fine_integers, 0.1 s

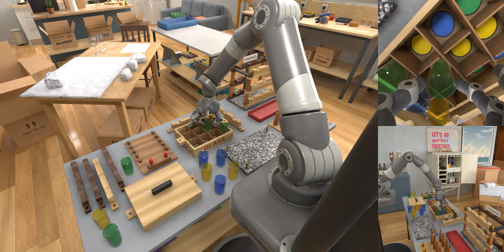R 622 -135 92, 13 -10 -99, 72 70 2, 49, tips 0 -38 176, 30 94 176, 0 34 178, -30 95 176. Base. Camera -80 447 784, 66 -43 -62, -56 -82 -3
62210,-13483,9168,11632,27407,-672,4893,0,-3781,17580,3034,9448,17608,0,3443,17831,-3034,9493,17623,0,0,0

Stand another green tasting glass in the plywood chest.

62196,-13476,9181,11636,27407,-671,5817,0,-4260,17582,3034,11148,16708,0,3959,17829,-3034,11393,16523,1,0,-1
